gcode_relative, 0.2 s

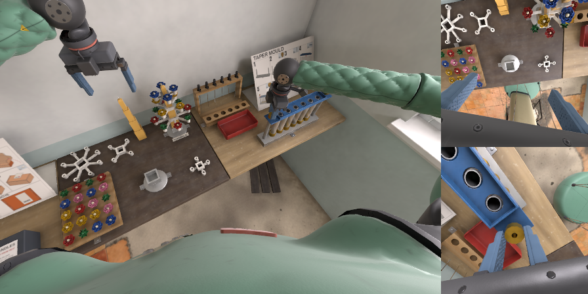R 654 -297 219, 0 0 -100, -100 5 0, 29. L 588 251 469, 0 0 -100, 0 -100 0, 110. Base. Camera 132 -9 841, 52 -6 -85, -12 -99 0

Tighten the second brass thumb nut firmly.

T1 G91 G1 X0.0 Y0.0 Z0.8 A0.3 B-0.5 C1.3 S44.1
T2 G91 G1 X0.2 Y0.4 Z-0.1
